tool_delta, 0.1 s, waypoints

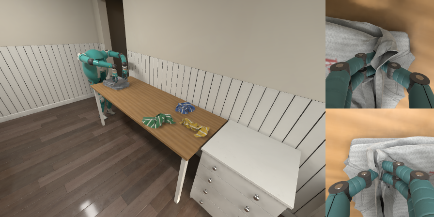R -674 763 1946, -7 100 5, -85 -9 53, 3, tips 0 -10 144, 12 10 146, -12 10 146. L -572 762 2107, -7 100 4, 85 8 -52, 1, tips 0 8 143, 12 -10 146, -12 -10 146. Base. Camera 1666, 2 52 85, 100 -5 0

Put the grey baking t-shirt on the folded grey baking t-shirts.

R498476518504500500497t500515492i500487495m500489495 L499523520496500500499t500487493i500513495m500513495 B500500500
